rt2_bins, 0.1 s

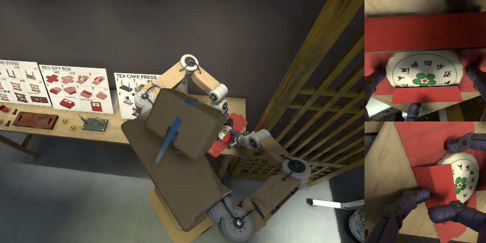R 370 33 27, 7 43 -90, 14 89 43, 0, tips 0 -2 147, 0 12 108. L 376 103 16, 6 -31 -95, 98 19 0, 109, tips 0 63 145, 0 -63 146. Base. Camera -91 -234 1148, 23 42 -88, 82 -56 -5

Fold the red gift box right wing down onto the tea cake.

0 128 128 128 128 128 128 255 128 129 128 128 128 128 128 128 128 128 128 128 64 128 128 129 128 129 128 128 128 128
